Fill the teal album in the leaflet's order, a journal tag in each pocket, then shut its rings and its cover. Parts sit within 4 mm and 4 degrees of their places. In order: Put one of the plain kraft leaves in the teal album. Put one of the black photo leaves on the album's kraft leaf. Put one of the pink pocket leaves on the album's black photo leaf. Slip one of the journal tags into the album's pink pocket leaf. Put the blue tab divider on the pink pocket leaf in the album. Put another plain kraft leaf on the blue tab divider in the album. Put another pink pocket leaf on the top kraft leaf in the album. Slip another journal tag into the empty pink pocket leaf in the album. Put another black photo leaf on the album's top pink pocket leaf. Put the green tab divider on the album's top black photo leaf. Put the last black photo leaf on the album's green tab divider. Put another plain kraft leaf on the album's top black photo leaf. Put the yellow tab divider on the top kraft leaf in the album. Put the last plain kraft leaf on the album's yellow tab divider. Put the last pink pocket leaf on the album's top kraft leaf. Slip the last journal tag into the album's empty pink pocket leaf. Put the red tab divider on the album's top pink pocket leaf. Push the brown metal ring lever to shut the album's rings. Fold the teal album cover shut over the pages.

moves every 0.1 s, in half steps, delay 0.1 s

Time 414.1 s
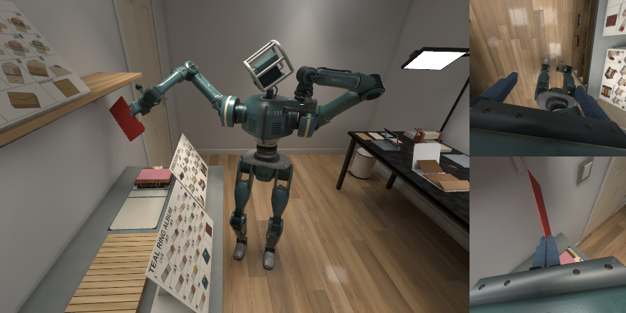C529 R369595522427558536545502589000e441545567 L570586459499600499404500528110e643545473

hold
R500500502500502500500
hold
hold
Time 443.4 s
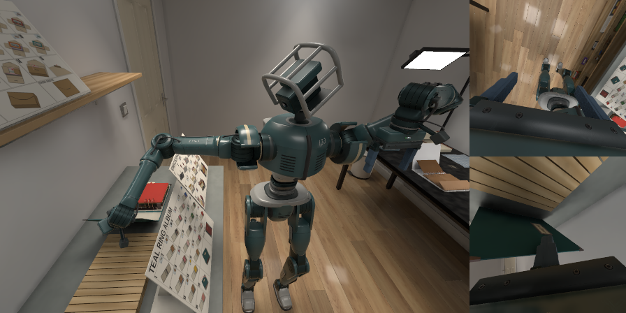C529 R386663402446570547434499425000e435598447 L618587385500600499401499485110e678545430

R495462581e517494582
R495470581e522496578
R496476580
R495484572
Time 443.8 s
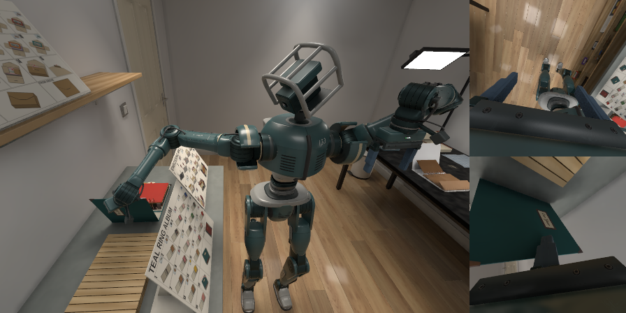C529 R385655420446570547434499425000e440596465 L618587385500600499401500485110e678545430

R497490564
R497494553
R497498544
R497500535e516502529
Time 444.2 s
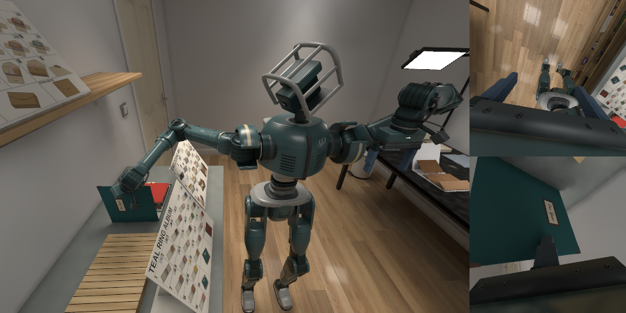C529 R384653433445570547434499425000e444594474 L618587385500600499401499485110e678545430

R498502529
R499502520
R501500512
R502500505
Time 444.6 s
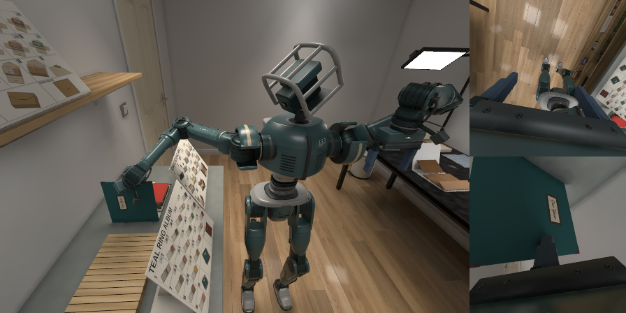C529 R384653438445569547434499425000e446594477 L618587385500600499401499485110e678545430

hold
hold
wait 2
R500500496
R500498487
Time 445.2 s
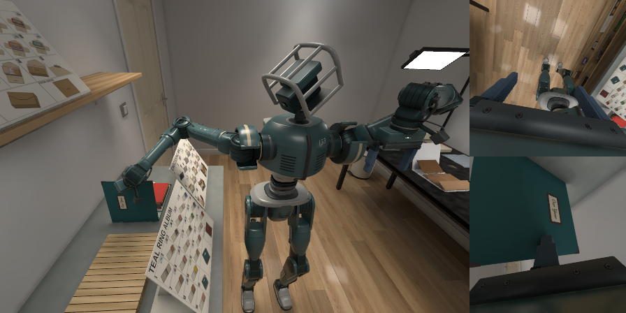C529 R384653438446569547434499425000e446594477 L618587385500600499401499485110e678545430

R503494477
R504488468
R505472457
R506458451501498498500
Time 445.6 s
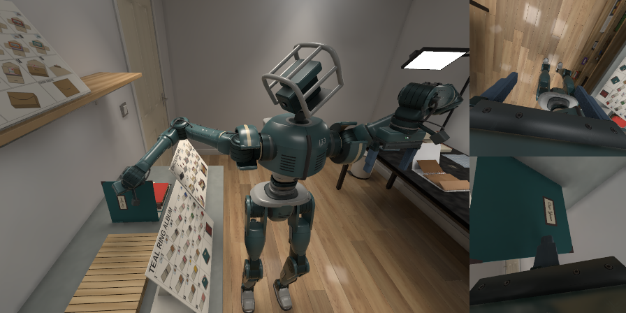C529 R385650432446569547434499425000e444593473 L618587385500600499401499485110e678545430

R508452438499494497500
R512452427499488497500e484480462
R520464413498480495500
R529478400497470494500
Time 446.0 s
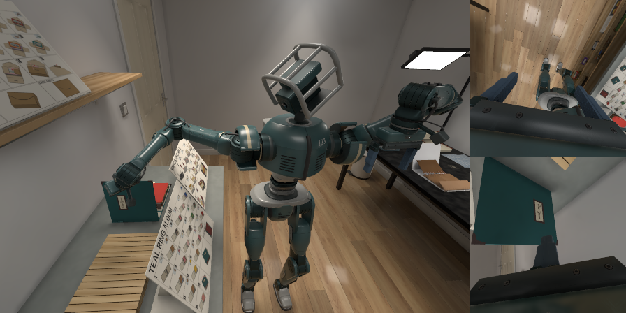C529 R388641416444571542441500419000e440591465 L618587385500600499401500485110e678546430

R533488393497464494500
R535494392498462492500
R536494390498462492500e484514453
R536492387497460494500
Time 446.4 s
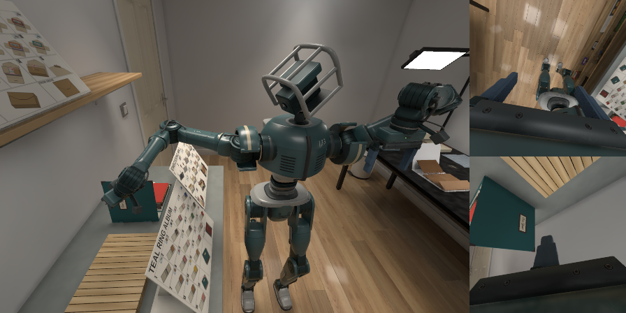C529 R396638393439575524465501406000e437592455 L618587385500600499401500485110e678545430

R535492389497460496500
R536494390498460499500
R537492388497460501500
R536492390497460501500
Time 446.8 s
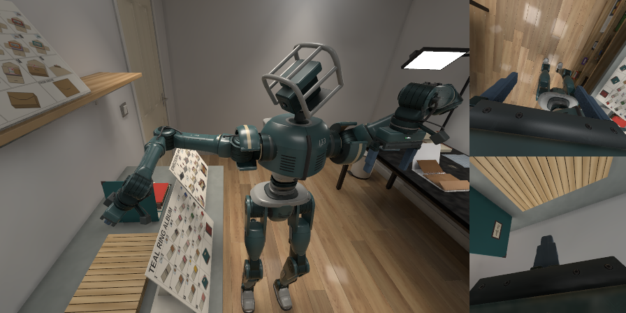C529 R404636369435576503494500400000e435593442 L618587385500600499401499485110e678545430

R536490390497460501500
R536490390496460503500
R537490388497460505500
R536490390498462508500
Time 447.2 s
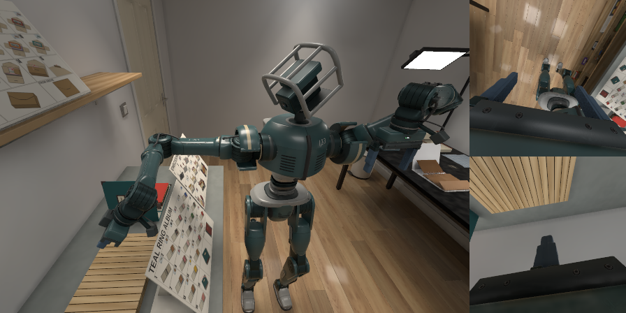C529 R412634345436575483524498403000e435595429 L618587385500600499401499485110e678545430

R537492393498462508500
R534490403498464508500
R526492426497474505500
R518496450498482504500
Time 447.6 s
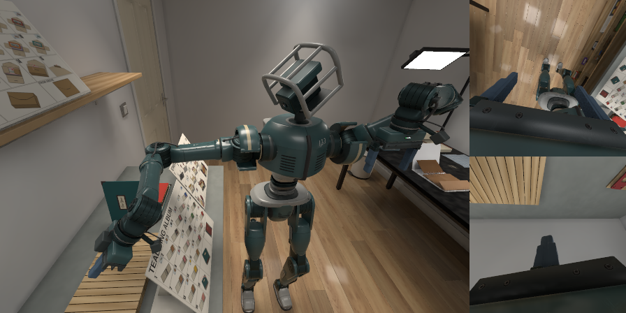C529 R419632324438571467547499412000e437598416 L618587385500600499401499485110e678545430

R509498475
hold
hold
hold
hold
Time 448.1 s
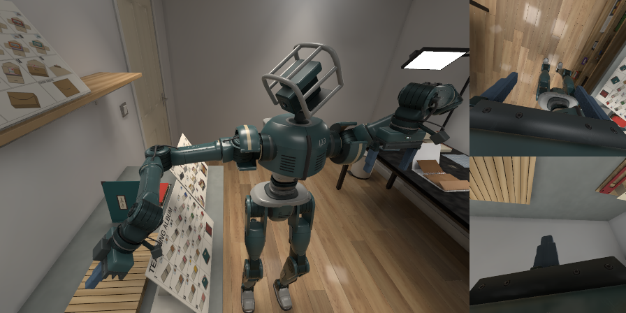C529 R420632321439570464550499414000e437599415 L618587385500600499401499485110e678545430

B499500499
B495498492
B487496478
B478493462
B470491448
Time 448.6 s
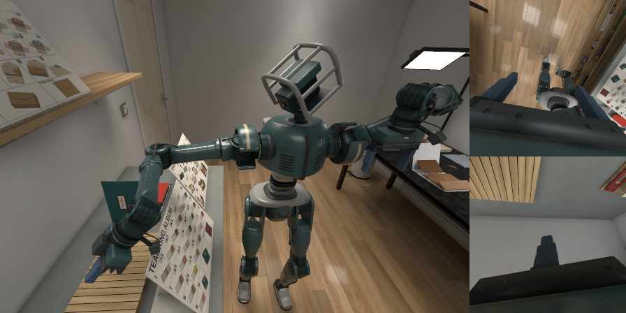C529 R413632331437570467547500411000e433599427 L614587385499600500401499489110e674545428

B464489439
B459488432
B457488429
B458488429
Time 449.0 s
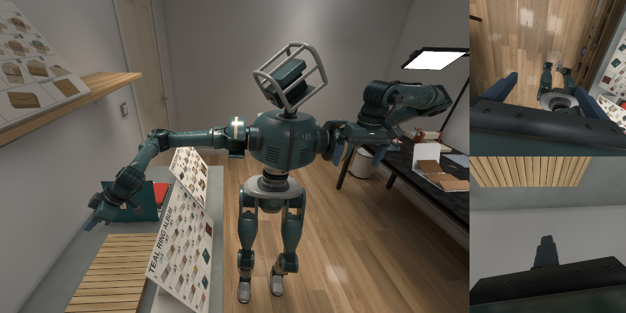C529 R386632378432570479529500404000e423598471 L593587394499600500400500508110e659545423

B461489434
B467490443
B473492454
B482495468
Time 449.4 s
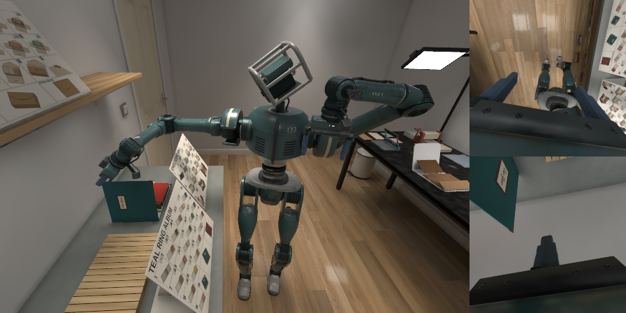C529 R367632429430570492511499401000e422598510 L574587406500600499404500526110e646545422

B491497483
hold
hold
R500500498500500500500
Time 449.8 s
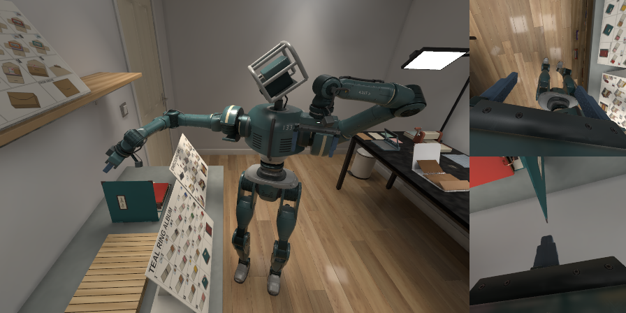C529 R365632441429570495506499400000e422598517 L570587409499600500405500531110e644545422

hold
hold
hold
hold
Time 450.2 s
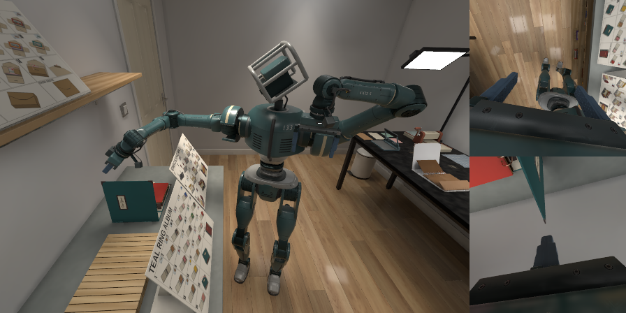C529 R365632441429570495506499400000e422598517 L570587409499600500405499531110e644545422

hold
R500500498
R500500494 B498499500
R500500490 B497499500
R500500490 B495498500
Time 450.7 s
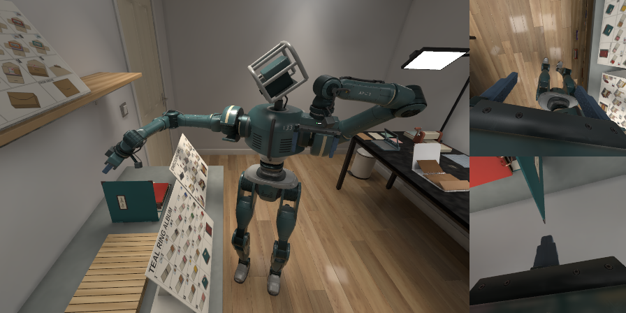C529 R365632440429570495506499400000e422599516 L570587409499600500405499531110e644545423

R502500488 B494497499
R502500484 B493497499
R501500480 B492497499
R503500476 B491496499
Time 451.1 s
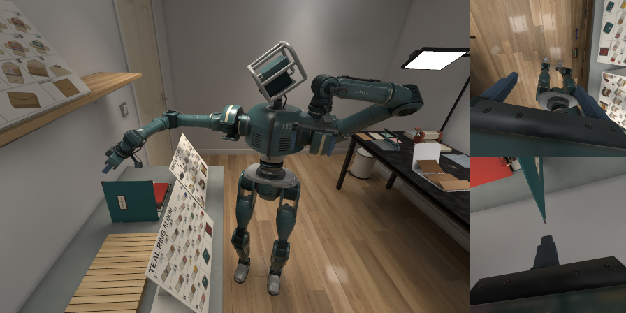C529 R365632441429571495506499400000e421599516 L570587413499600500405499531110e643545426

R505500474 B490496499
R503500474 B489495499
R503500470500498500500 B488495499
R503500470 B487494499
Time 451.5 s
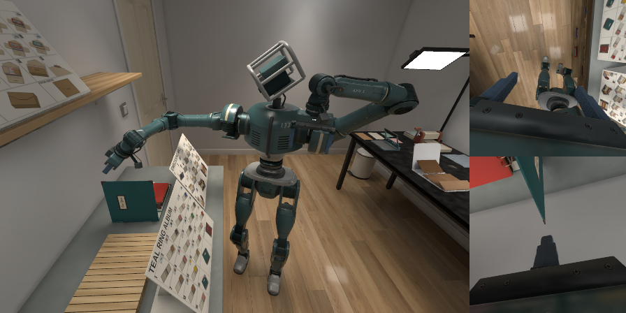C529 R365632440429571495506499400000e420601516 L569587418499600500405499531110e642545430

R503500468 B486494499
R503500466 B485494499
R503500466 B485494499
R505500464 B485494498
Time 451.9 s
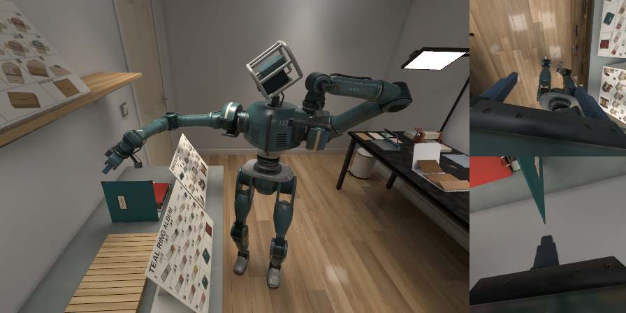C529 R365632441429571495506499400000e420602517 L568587424499600500405499532110e642545437

R505500460 B485494498
R505500462500498500500 B485494499
R505500462 B485493499
R503500462 B484493499
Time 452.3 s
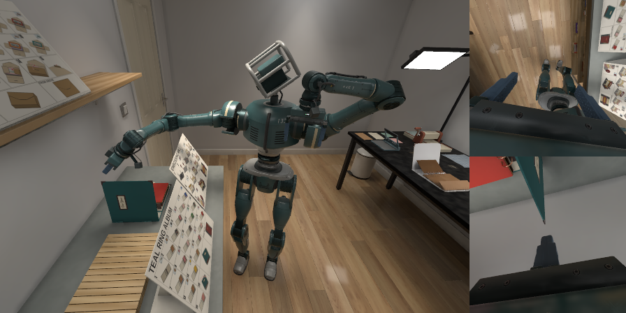C529 R365632440429571495506499400000e420603516 L567587431499600500405499532110e641545444

R503500462 B484493498
R504500464 B485494498
R504500464 B486494499
R504500464 B486494499
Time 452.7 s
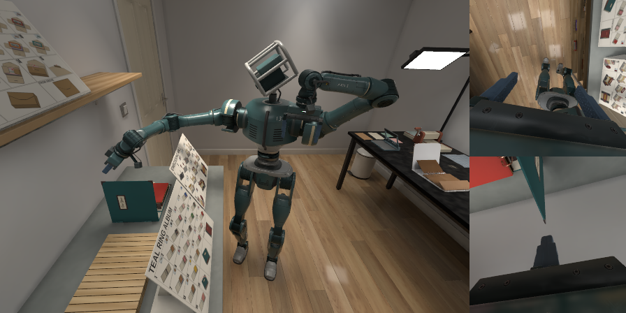C529 R365632440429571495506499400000e421603516 L567587439499600500405500532110e640545450

R504500466 B486494499
R502500470500498500500 B486494499
R502500472 B488495499
R504500472 B489495499
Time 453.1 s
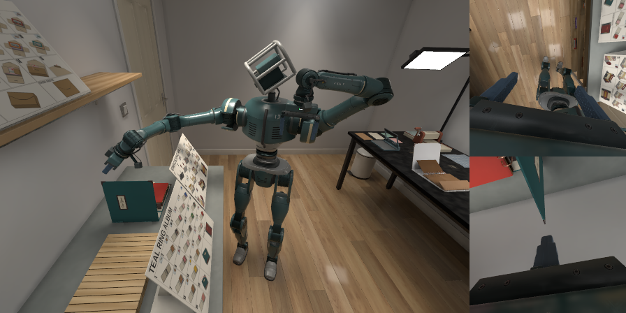C529 R365632441429571495506499400000e422603515 L566587445499600499405500533110e639545456

R504500472 B489496499
R502500476 B490496499
R502500482 B491496499
R502500482 B493497499
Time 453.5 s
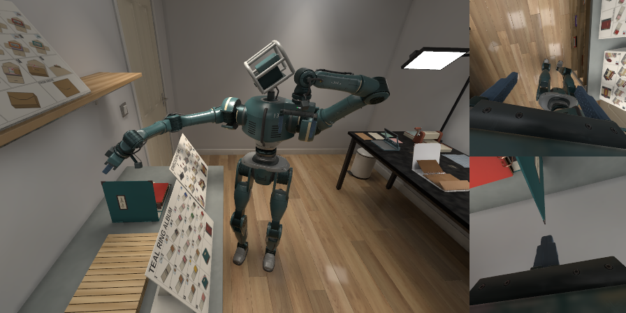C529 R365632441429571495506500400000e424603515 L565587450499600500406499533110e639545461

R500500484 B494498499
R502500486 B495498499
R502500490 B496498500
R500500496 B497499500
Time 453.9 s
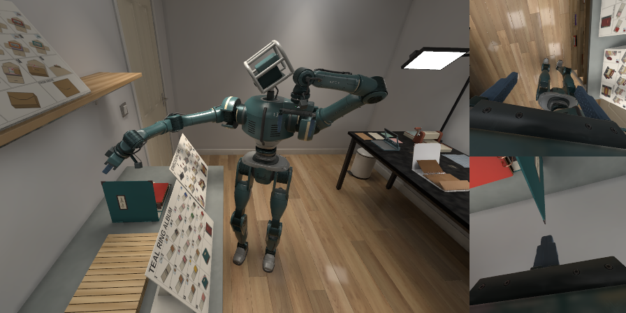C529 R365632441429571495506500400000e425603515 L565587452499600500406499533110e639545463

hold
R500500498
hold
hold
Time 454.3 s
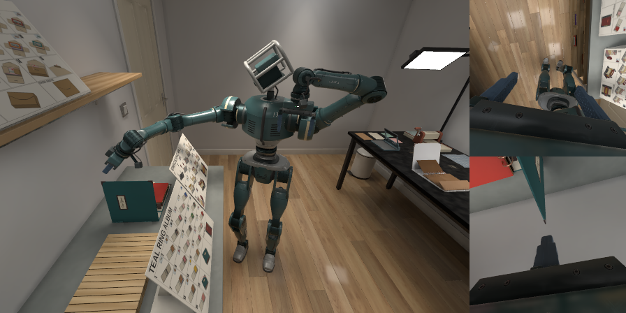C529 R365632441429571495506500400000e425603515 L565587452499600500406499533110e639545463

hold
hold
R506502500496498492534
R514504500492496480500
R524508502486494466500
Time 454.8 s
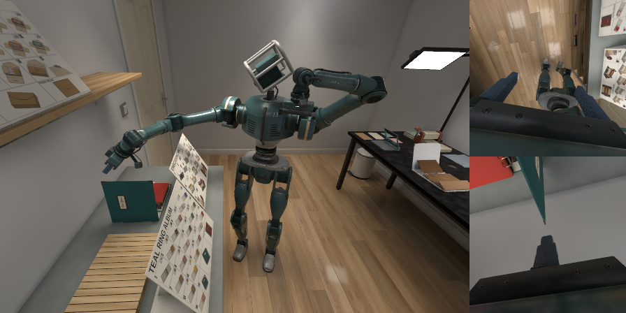C529 R366632440432573493507497400005e425603516 L565587452499600500406499533110e639545463

R532510502480492452500
R540510500478488444500
R542508500478488440500
R542508500480490442500
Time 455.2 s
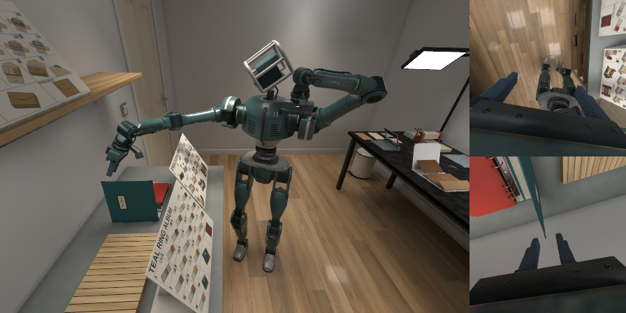C529 R373634441463590478510480402034e423603520 L565587452499600500406499533110e639545463

R540506500482490446500
R532504500486492458500
R522500500490496472500
R512500500496498486500
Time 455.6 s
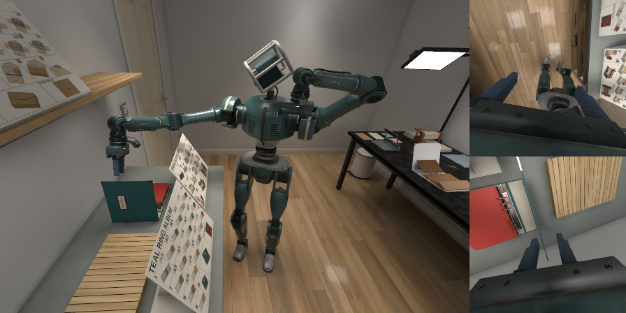C529 R381635441498594466507466406034e423603520 L565587452499600500406499533110e639545463

hold
R500500500500500500500
hold
R498502500
R498510500
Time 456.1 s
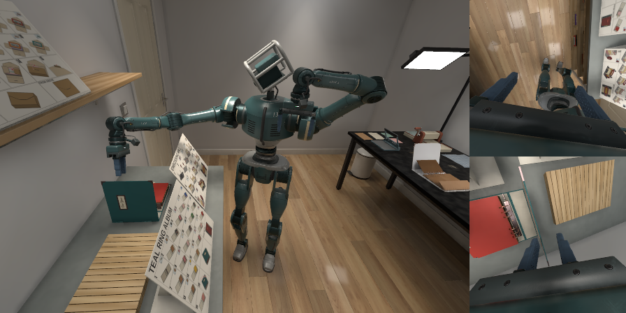C529 R382635441502593465506464407034e423603519 L565587452499600500406499533110e639545463

R498522500
R496532498502500498500
R494540496
R496542496
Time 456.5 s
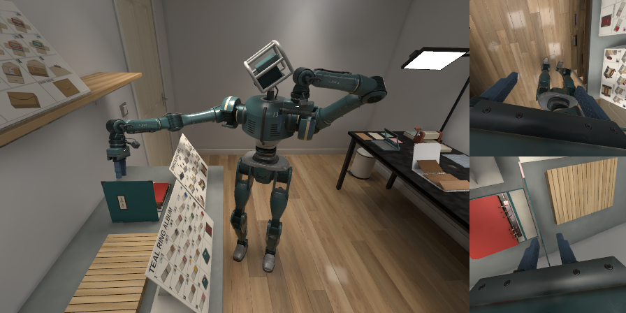C529 R381640441503594465505465406034e424605518 L565587452499600500406499533110e639545463

R496540498
R498532500500502500500
R498524504
R498512522498500500500
